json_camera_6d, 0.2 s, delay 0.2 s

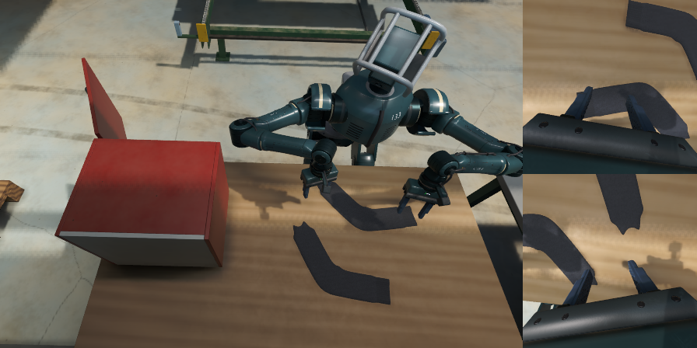R 193 63 978, 3 62 78, -96 25 -16, 64. L 511 130 939, -12 78 62, -97 -23 11, 61. Base. Camera 1819, 2 -50 -87
{"right": {"position": [0.193, 0.063, 0.978], "rotation": [0.295, 0.744, -0.600, -0.955, 0.248, -0.163], "gripper": 0.064}, "left": {"position": [0.511, 0.130, 0.939], "rotation": [-0.226, 0.588, -0.777, -0.967, -0.230, 0.108], "gripper": 0.061}, "base": [0.000, 0.000, 0.000]}

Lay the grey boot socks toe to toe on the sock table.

{"right": {"position": [0.176, 0.133, 0.970], "rotation": [0.368, 0.699, -0.613, -0.928, 0.312, -0.203], "gripper": 0.046}, "left": {"position": [0.463, 0.233, 0.909], "rotation": [-0.188, 0.572, -0.799, -0.976, -0.197, 0.089], "gripper": 0.044}, "base": [0.000, 0.000, 0.000]}
